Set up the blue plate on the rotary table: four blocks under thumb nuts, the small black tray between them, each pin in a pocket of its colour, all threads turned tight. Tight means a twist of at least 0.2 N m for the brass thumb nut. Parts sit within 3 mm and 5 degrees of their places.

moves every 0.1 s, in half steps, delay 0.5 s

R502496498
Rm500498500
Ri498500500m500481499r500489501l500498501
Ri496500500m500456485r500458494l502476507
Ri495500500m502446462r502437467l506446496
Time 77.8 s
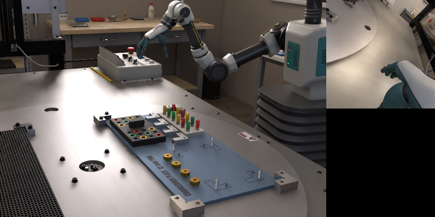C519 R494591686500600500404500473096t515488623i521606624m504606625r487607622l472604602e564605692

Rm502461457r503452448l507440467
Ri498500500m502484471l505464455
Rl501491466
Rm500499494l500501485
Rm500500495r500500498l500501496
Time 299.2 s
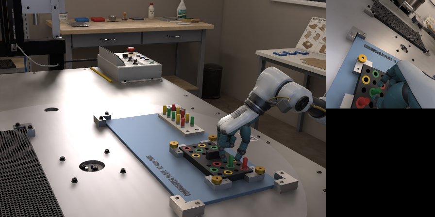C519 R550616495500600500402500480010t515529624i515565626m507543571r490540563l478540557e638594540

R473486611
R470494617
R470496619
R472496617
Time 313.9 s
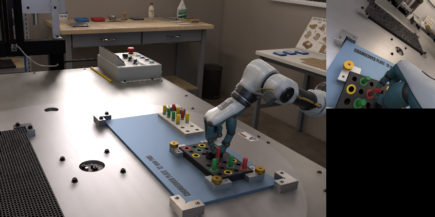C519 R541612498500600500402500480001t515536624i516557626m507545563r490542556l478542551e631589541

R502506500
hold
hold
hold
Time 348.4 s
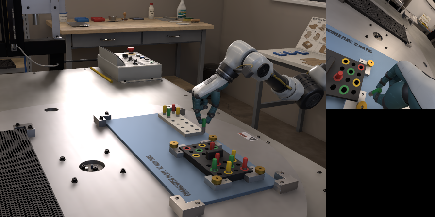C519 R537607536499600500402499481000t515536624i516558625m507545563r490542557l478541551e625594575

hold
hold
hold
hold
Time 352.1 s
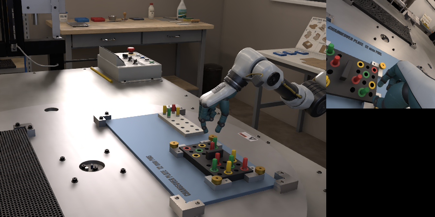C519 R540610531500600500402500481010t515529624i515565626m506543574r490540565l479539559e628596569

R465496610
R465494610
R465496612
R467496609
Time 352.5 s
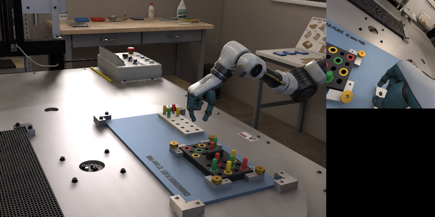C519 R532609555500600500402500480010t515529624i515565626m506543574r490540566l479539559e623589596

R469498595
R476500575502500500500
R486510547
R495520522
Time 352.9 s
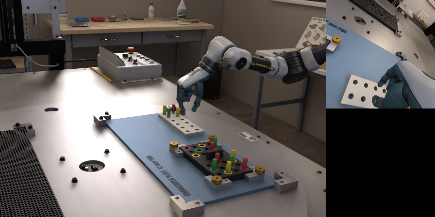C519 R524609577500600500402500480010t515529624i515565626m506543574r490540566l479539559e621577614

R500530506
R504532500
R502524498
R504512498
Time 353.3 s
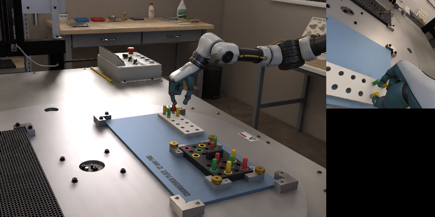C519 R519610592500600500402500480010t515529624i515565626m506543574r490540566l479539559e620570619

hold
hold
hold
hold
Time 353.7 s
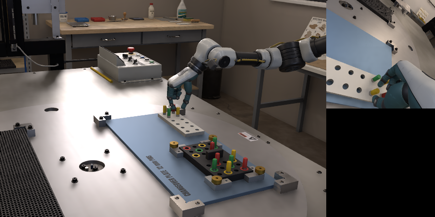C519 R519616593500600500402500480010t515529624i515565626m506543574r490540566l479539559e621572618

Rt501505500i501494500
hold
Rt500505500i501493500
Rt500505500i501494500
hold
Rt500503499i500495498m500500499
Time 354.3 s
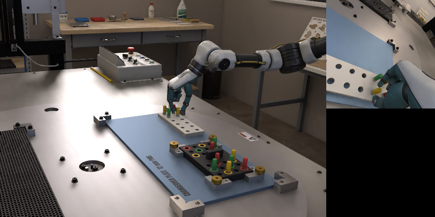C519 R519617593500600501402500480008t515530624i515564626m506543574r490540566l479539559e621573618

Rt501507497i501491496m500500497r500501498l500501498
Rt501512496i502488495r500500497l501500497
R502494500t501512496m500500497r500500497l501500497
R504478498t501512496m500500497r500500497l501500497
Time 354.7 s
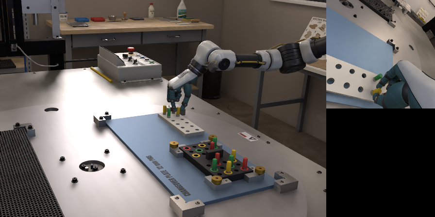C519 R519617593500600501402500480001t515534625i516558627m506543574r490540566l479539559e621573618

R504460494m500500497r500500497
R507446472m500500497r500500497l500500498
R509446444m500500497r500500497l500500498
R512462412
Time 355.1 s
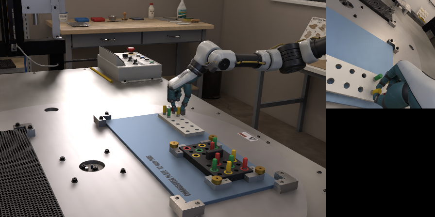C519 R519617593500600501402500480000t515535624i516556625m506543571r490540563l479539557e621573618

R515480393m500500497r500501498l500501498
R516494383
R516496383
R516498381m500501498r499501499l500501499
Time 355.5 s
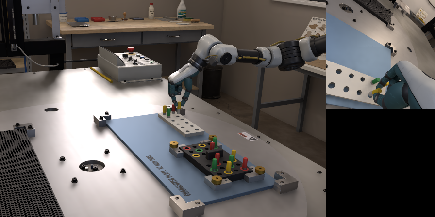C519 R519609589500600501402500480000t515535624i516557625m507544567r490540559l479539554e620572617

R516496383
R516496383
R518496383r500501499l500501500
R518496383
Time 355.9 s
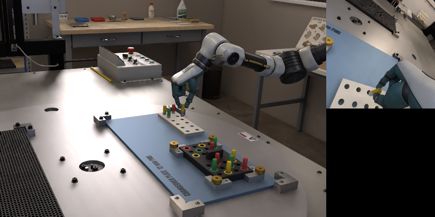C519 R521607570500600501402500480000t515535624i516557625m507544565r490541557l479540552e618579605

R518496383
R516496383
R515498387
R515500399
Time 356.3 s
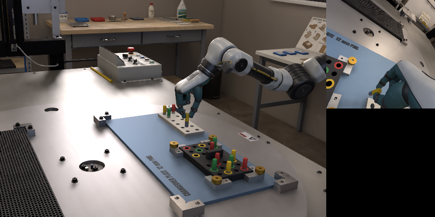C519 R524607547500600501402500480001t515535624i516557625m507545563r490542557l478541551e618586583

R514502419
R511512446498500502500
R507518470
R504516490
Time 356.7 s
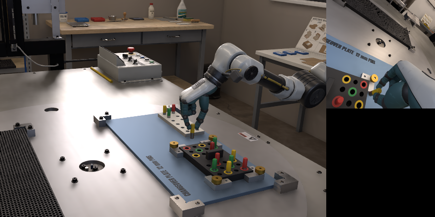C519 R526607525500600501402500480001t515535624i516557625m507545563r490542556l478542551e619586562

hold
R502496500
hold
hold
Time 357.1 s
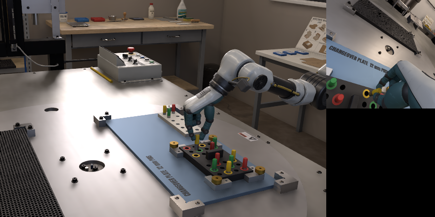C519 R528610510500600500402500480001t515535624i516557625m507545563r490542556l478542551e622584548

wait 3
R502498500
R502502500
R502506500
R504508500
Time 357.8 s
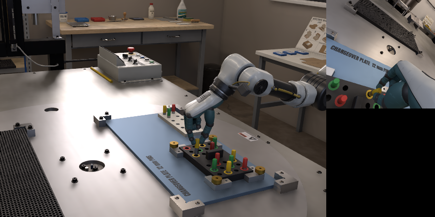C519 R528611509500600500402500480001t515535624i516557625m507545563r490542556l478542551e622584548

R504508500t502511496r500501499
R504508500
R504508500
R504508500
R502508500
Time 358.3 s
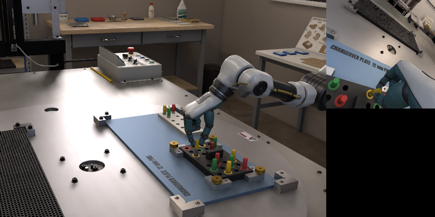C519 R528613509500600500402500480001t515535624i516557625m507545563r490542556l478542551e623584548

hold
hold
hold
R504496500t501509498i501492498
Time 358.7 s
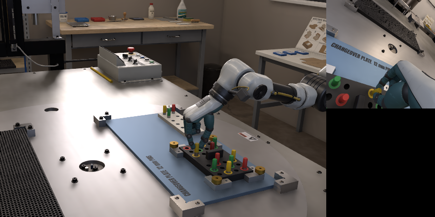C519 R528615509500600500402500480001t516535624i516557625m507545563r490543556l478542551e623585548

Rt500503499i500497499
Rt500499500i500501500
Rt500497500i500503500
Rt500495500i500504500
Rt500496500
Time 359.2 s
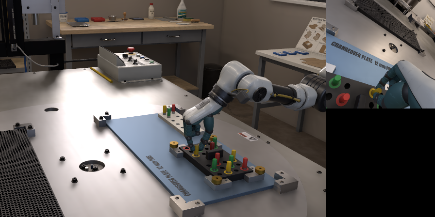C519 R528616509500600500402500480001t516535624i516557625m507545563r490543556l478542551e623585548

Rt500499500i499504500m500499503r500499502l500499501
Rt500500501m500500504r500498506l501498505
Rm500498505r500499505l500499503
Rt500499500m500500507r500499503l501498503
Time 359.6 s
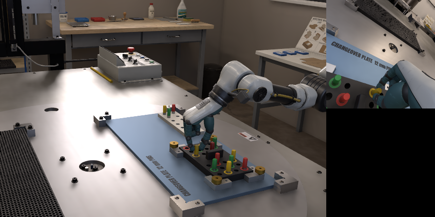C519 R528616509500600500402500480006t515532624i516560626m507545563r490543556l478542551e623585548

R502492500r500498504l501498503
R502474506m499501504
R499454518
R491456554m500500502r500500502l500500501
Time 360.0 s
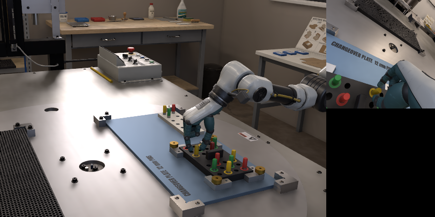C519 R528616509500600500402500480009t515530625i515564626m507544567r490541560l478540555e623585548

R484472589m500500501
R476490617r500501501l500501501
R476494623r500501501
R476496623l500501501
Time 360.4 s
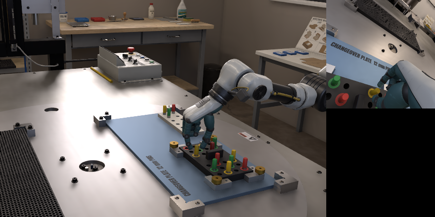C519 R528614510500600500402499480010t515529624i515564626m506544573r490539564l479538558e623585548

R476496621
R476496621
R476494623
R476494625
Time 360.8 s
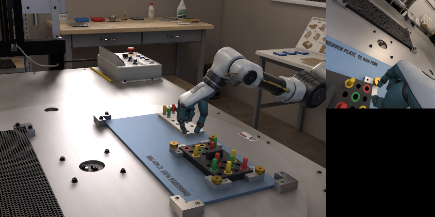C519 R523609531499600500402499480010t515529624i515564626m506544574r490540566l479539559e618586564

R476496625
R476496621
R478496617
R481498601
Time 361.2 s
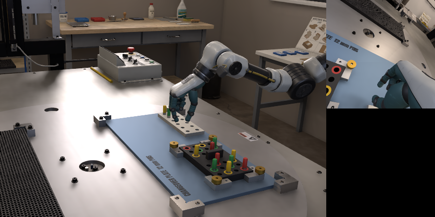C519 R518609554500600500402500480010t515529624i515564626m506544574r490540566l479539559e616584583

R486502579
R494514548
R499524520
R502532504
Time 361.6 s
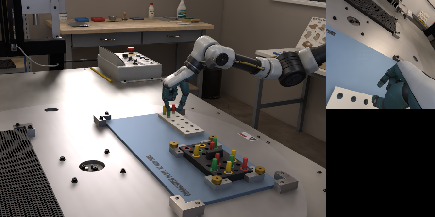C519 R513609578500600500402500480010t515529624i515564626m506544574r490540566l479539559e614577599

R504532500
R504520500
hold
hold
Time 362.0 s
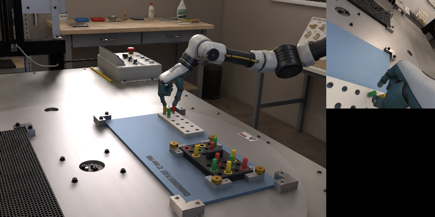C519 R510612589500600500402500480010t515529624i515564626m506544574r490540566l479539559e614574604

hold
hold
hold
R504494496
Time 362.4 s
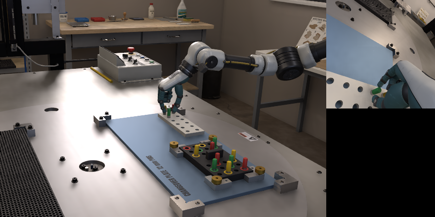C519 R510617589500600500402500480010t515529624i515564626m506544574r490540566l479539559e614575603

hold
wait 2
Rt500505500i501494500
hold
Ri501493500
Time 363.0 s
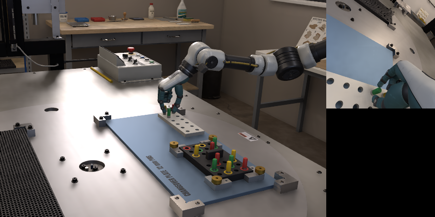C519 R510617589500600500402500480010t515529624i515564626m506544574r490540566l479539559e614575603

Rt500504500i501493500
Rt499500500i500498499
Rt500504499i500494498r500500499
Rt501509497i501491496m500500497r500500497l500500498
R504496500t502512496i502489496l501500497
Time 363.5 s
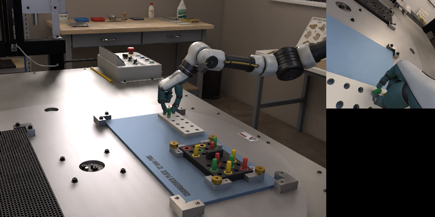C519 R510617589500600500402500480003t515533624i516559626m506544574r490540566l479539559e614575603

R504492500m500500497r500500497
R504476498t501512496i502488496m500500497r500500497l501501498
R506458494m500500497r500500497l500500498
R513444473m500500497r500500497l500500498
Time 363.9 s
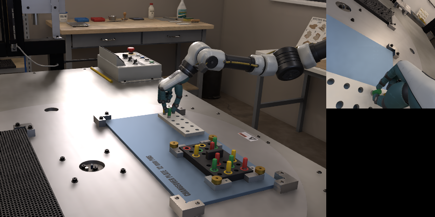C519 R510617589500600500402500480001t515534624i516556626m506544573r490540565l478539559e614575603

R521444447
R528462415m500500497r500501497l500501498
R533480395
R536494384500500498500t502511497m500500497l500501498
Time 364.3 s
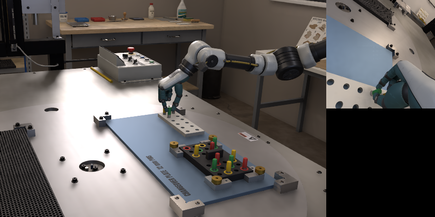C519 R510614589500600500402500480001t515535624i516556626m506544569r490540561l479540556e614574603

R536496386m500500497r499501498l500501498
R536498386
R536496386
R536496386m500501499r500502499
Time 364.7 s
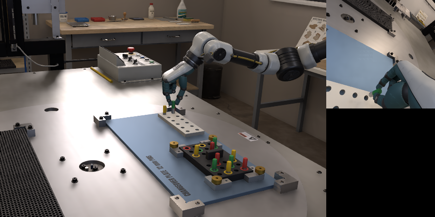C519 R515607575499600500402499480001t515535624i516556626m506544566r490541558l479541553e615578600

R538496386
R538496386
R537496388
R533498399
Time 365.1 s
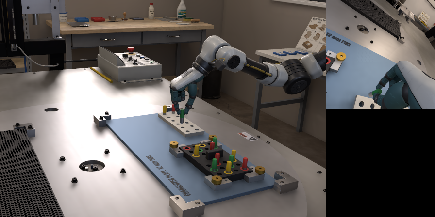C519 R521607553500600500402500481001t515534624i516556626m506544563r490542556l478542551e617585584

R526504419
R518514449
R511518473
R506514490
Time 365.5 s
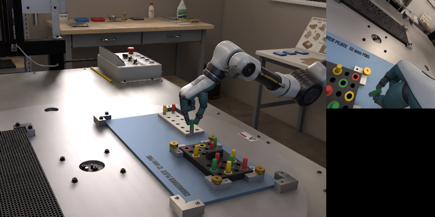C519 R528607530500600500402500481001t515534624i516556626m506545562r490543556l478542551e620588565

hold
hold
R502496500
hold
